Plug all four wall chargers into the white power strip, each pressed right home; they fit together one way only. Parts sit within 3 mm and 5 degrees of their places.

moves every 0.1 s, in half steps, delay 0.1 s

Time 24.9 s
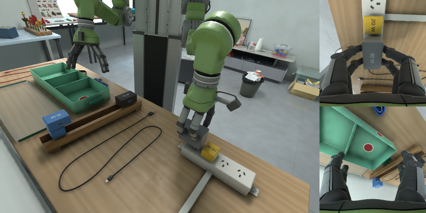C534 R426565419497596471600500491126t518426647i518574647m482574647r482426647e448526509 L527575342500600500437500422036t518526645i518473646m482473646r482526645e531526418

L501508503
L501510503
L501512503
L501512503
L501514503
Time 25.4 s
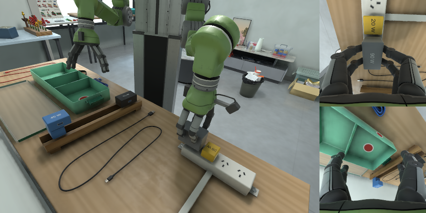C534 R426565419497596471600500491126t518426647i518574647m482574647r482426647e448526509 L527577342500600500437500422036t518526645i518473646m482473645r482526645e531527418

L503514504
L503516504502500501500
L503520504
L503524504504500502500
L503526506
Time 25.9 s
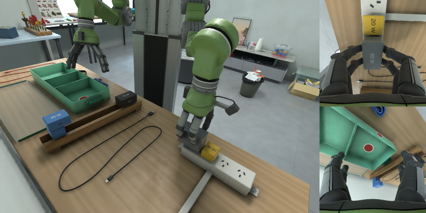C534 R426565419497596471600500491126t518426647i518574647m482574647r482426647e448526509 L527579342500600499437499423036t518526645i518473645m482473645r482526645e531527418

L503528506
L503526506
L504530509504500502500i500550470m500550471r500451470
L504534509
L504540509
